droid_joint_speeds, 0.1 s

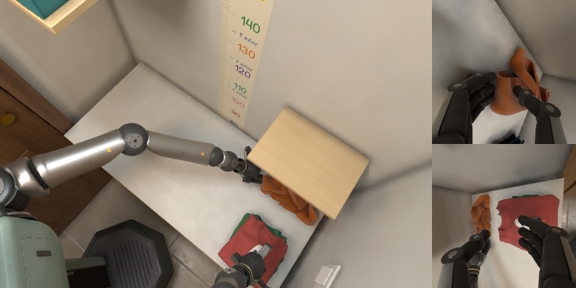R joints 111 35 -115 103 -58 -16 -54, 666 -156 234, 55 6 -84, -71 -50 -50, 50, tips 0 -35 145, 23 33 147, 0 33 147, -23 33 147. L joints 80 15 -124 46 -13 2 -73, 832 117 34, 63 -30 -72, 62 -37 69, 30, tips 0 25 145, 23 -24 146, 0 -23 146, -23 -23 146. Torso joints 744. Base. Camera 531 -76 1176, 13 33 -94, 93 -36 1

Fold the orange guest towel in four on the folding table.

[0.00, 0.00, 0.00, 0.00, 0.00, 0.00, 0.00, 0.60, 0.000, 0.000, 0.000, 0.000, 0.000, 0.000, 0.000, 0.000, 0.000, 0.000, 0.000, 0.000, -0.01, 0.03, 0.00, 0.04, 0.02, -0.02, -0.01, 0.82, 0.000, -0.013, 0.001, 0.000, 0.016, 0.000, 0.000, 0.017, 0.000, 0.000, 0.016, 0.000, 0.000, 0.000, 0.000, 0.00]
